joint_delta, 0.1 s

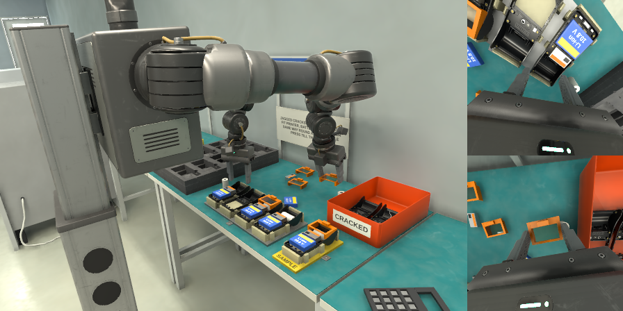R joints 85 7 -110 76 -57 -15 -38, 622 -55 91, 31 9 -95, 27 -96 0, 61. L joints 89 19 -122 119 -62 -15 -143, 393 157 75, 0 0 -100, -50 86 0, 59. Torso joints 692. Base. Camera -121 -793 553, 44 83 -34, 87 -49 -8

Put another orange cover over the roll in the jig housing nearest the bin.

R510535503660447441639489 L504509507394517556543500 B500500500
